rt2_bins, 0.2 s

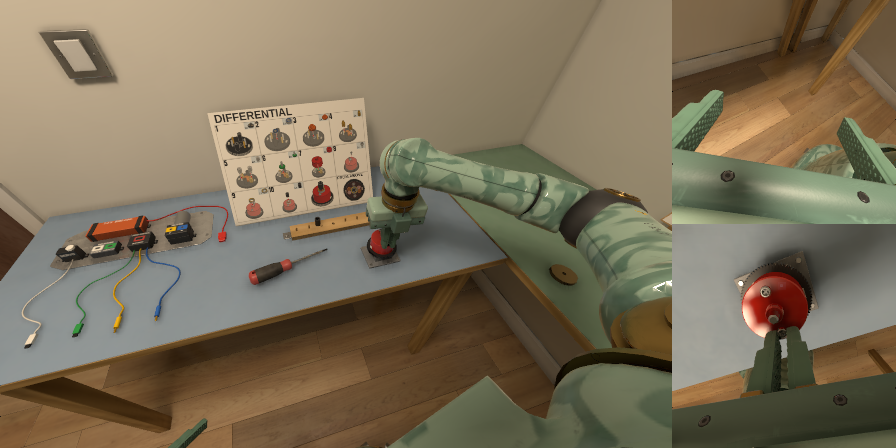R 448 -315 881, 1 0 -100, -32 -95 -1, 8. L 290 134 698, 45 -73 -52, -82 -57 9, 110. Base. Camera 160 -37 1323, 63 -32 -71, -45 -89 0

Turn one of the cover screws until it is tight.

0 129 130 128 128 129 39 241 128 128 128 128 128 128 0 128 128 128
